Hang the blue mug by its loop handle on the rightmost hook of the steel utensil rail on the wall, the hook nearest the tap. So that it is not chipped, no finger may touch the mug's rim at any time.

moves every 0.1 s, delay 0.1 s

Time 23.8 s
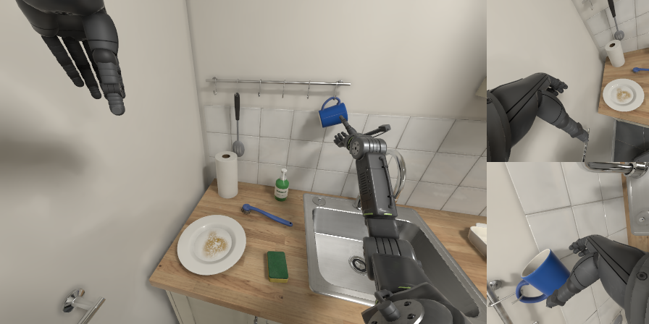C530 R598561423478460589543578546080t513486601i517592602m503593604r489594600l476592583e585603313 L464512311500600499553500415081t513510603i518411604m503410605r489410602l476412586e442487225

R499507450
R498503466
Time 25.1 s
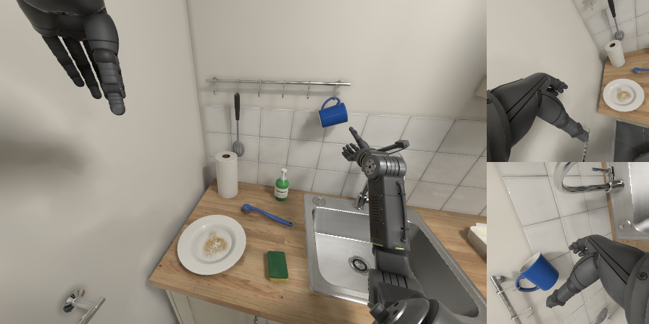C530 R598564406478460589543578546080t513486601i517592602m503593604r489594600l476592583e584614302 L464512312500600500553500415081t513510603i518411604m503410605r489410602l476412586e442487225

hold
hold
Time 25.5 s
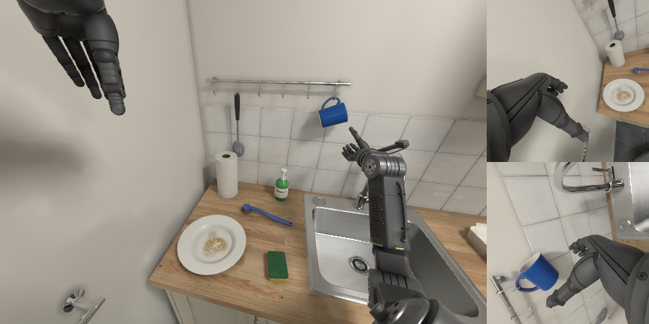C530 R598564406478460589543578546080t513486601i517592602m503593604r489594600l476592583e584614302 L464512312500600500553500415081t513510603i518411604m503410605r489410602l476412586e442487225

done
